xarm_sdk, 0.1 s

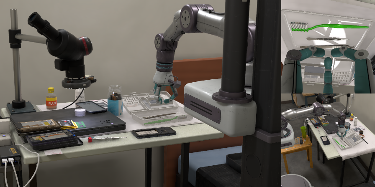R 583 17 65, 10 0 -100, 36 93 4, 14, tips 0 -14 111, 12 7 111, -12 7 111. Camera -927 733 501, 90 -37 -23, -38 -92 1
arm.set_servo_cartesian([582.6, 16.5, 64.6, 177.9, 5.2, 158.9])
arm.set_gripper_position(99)
arm.move_thumb(0.0, -13.8, 110.9)
arm.move_index(11.6, 6.7, 110.8)
arm.move_middle(-11.9, 6.9, 111.3)

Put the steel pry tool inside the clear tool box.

arm.set_servo_cartesian([582.5, 16.5, 68.4, 178.0, 5.0, 158.9])
arm.set_gripper_position(102)
arm.move_thumb(0.0, -13.7, 111.1)
arm.move_index(11.9, 6.4, 111.3)
arm.move_middle(-12.4, 6.4, 111.2)
